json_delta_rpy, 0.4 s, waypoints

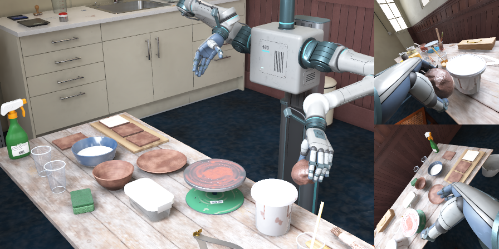R 478 -23 343, 57 70 -44, 45 -71 -54, 93, tips 15 -10 122, 21 103 119, 4 105 123, -13 105 119, -28 101 98. L 587 496 139, 41 -1 -91, -53 -81 -23, 81, tips 14 -5 122, 21 -105 119, 3 -98 124, -12 -98 119, -28 -96 102. Camera 1660 1198 840, -61 -69 -40, -74 67 -3

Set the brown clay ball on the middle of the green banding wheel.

{"right": {"position": {"x": -0.2, "y": -0.8, "z": -0.2}}, "left": {"position": {"x": 37.1, "y": -75.3, "z": 36.4}, "rotation": {"roll": 0.0, "pitch": -0.2, "yaw": -9.1}, "grip": 0.72, "thumb": {"thumb_x": 1.8, "thumb_y": -12.5, "thumb_z": -0.5}, "index": {"index_x": -0.6, "index_y": 7.9, "index_z": 2.4}, "middle": {"middle_x": 0.4, "middle_y": 0.7, "middle_z": 0.1}, "ring": {"ring_x": 0.1, "ring_y": -0.2, "ring_z": 0.0}, "little": {"little_x": 0.0, "little_y": -0.2, "little_z": 0.1}}}
